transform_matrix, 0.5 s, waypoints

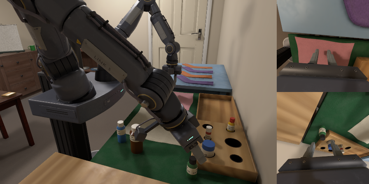R 560 -298 94, 41 30 -86, -59 81 0, 54. L 392 323 59, 0 0 -100, 100 -2 0, 28. Base. Camera 559 -694 418, -33 87 -37, 94 34 -4
right matrix: -0.699 -0.589 0.407 0.560 -0.508 0.808 0.297 -0.298 -0.504 0.001 -0.864 0.094; gripper: 0.054
left matrix: 0.015 1.000 -0.001 0.392 1.000 -0.015 0.000 0.323 0.000 -0.001 -1.000 0.059; gripper: 0.028
base: 0.000 0.000 0.000

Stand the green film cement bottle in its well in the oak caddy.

right matrix: -0.702 -0.586 0.404 0.559 -0.508 0.810 0.293 -0.298 -0.499 0.000 -0.866 0.046
left matrix: 0.015 1.000 0.000 0.392 1.000 -0.015 0.000 0.323 0.000 0.000 -1.000 0.058
